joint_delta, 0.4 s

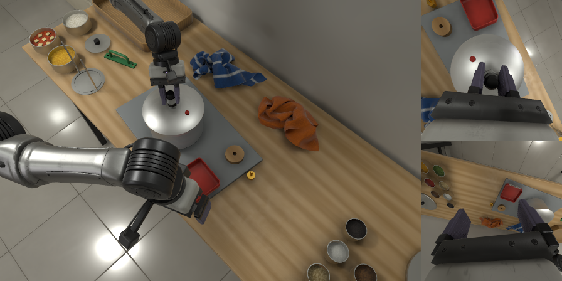R joints 45 18 -40 79 -137 98 105, 603 -149 347, 8 11 -99, -93 -34 -11, 94. L joints -25 -7 -13 116 7 -66 144, 306 66 186, 41 -35 -84, -65 -76 0, 27. Torso joints 695. Base. Camera 791 -236 959, -35 32 -88, 71 71 -2

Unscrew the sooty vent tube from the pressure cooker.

R491500499516496503515460 L499499500509498492501473 B500500500
